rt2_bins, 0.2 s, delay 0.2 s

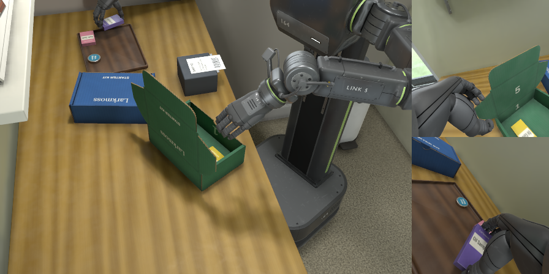R 397 -636 67, 2 0 -100, 100 -7 2, 77, tips 12 -4 104, 18 85 105, 3 85 105, -11 85 102, -24 81 90. L 559 151 265, -7 -42 -91, -99 14 0, 36, tips 12 -15 104, 18 -64 105, 4 -64 105, -10 -64 102, -23 -66 92. Base. Camera 1058 618 958, -45 -50 -74, -75 66 1

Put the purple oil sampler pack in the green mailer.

0 131 139 141 128 131 128 57 128 128 128 128 128 128 128 128 128 128 128 128 128 128 128 128 128 128 128 128 128 141 128 128 128 128 128 128 128 128 128 128 128 128 128 128 128 128 128 128
